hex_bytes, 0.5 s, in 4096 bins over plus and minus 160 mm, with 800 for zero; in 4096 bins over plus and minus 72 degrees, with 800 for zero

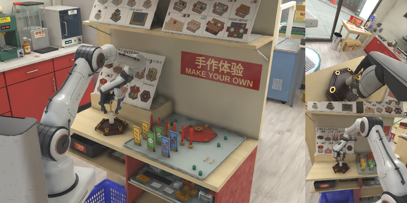R -222 722 1566, -1 100 -6, -100 -1 5, 22, tips 21 36 176, 21 97 178, 9 61 105, -14 57 94, -31 55 85. Base. Camera 831, 0 39 92, 100 0 0

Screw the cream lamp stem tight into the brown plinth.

800800800800800800F2C80285880481378C804800800800800800800800800800800800800
